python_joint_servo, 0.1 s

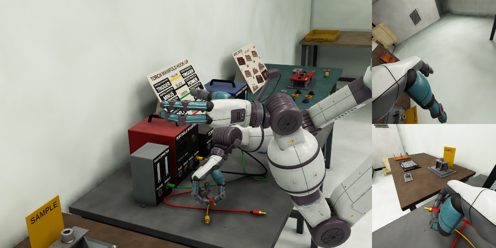R joints 57 27 -54 97 58 -57 36, 673 96 82, -26 46 -85, 90 44 -3, 2, tips 25 41 133, 27 71 135, 9 56 78. L joints 45 -3 20 133 -2 -66 80, 693 376 547, 95 -31 10, -31 -95 -2, 119, tips 21 14 152, 30 -130 154, 6 -130 154. Torso joints 537. Base. Camera 466 1378 881, 20 -91 -36, -98 -20 -4
right.servo_j([0.993, 0.469, -0.944, 1.694, 1.018, -1.002, 0.620])
right.gripper.move(0.002)
right.move_thumb(0.025, 0.041, 0.133)
right.move_index(0.027, 0.071, 0.135)
right.move_middle(0.009, 0.056, 0.078)
left.servo_j([0.785, -0.060, 0.357, 2.313, -0.032, -1.144, 1.392])
left.gripper.move(0.119)
left.move_thumb(0.021, 0.014, 0.152)
left.move_index(0.030, -0.130, 0.154)
left.move_middle(0.006, -0.130, 0.154)
torso.move(0.537)
base.move(0.000, 0.000, 0.000)

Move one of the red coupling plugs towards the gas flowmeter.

right.servo_j([0.979, 0.436, -0.931, 1.697, 0.825, -1.020, 0.818])
right.gripper.move(0.000)
right.move_thumb(0.026, 0.053, 0.128)
right.move_index(0.029, 0.061, 0.130)
left.servo_j([0.785, -0.059, 0.358, 2.313, -0.031, -1.144, 1.392])
left.move_thumb(0.021, 0.013, 0.152)
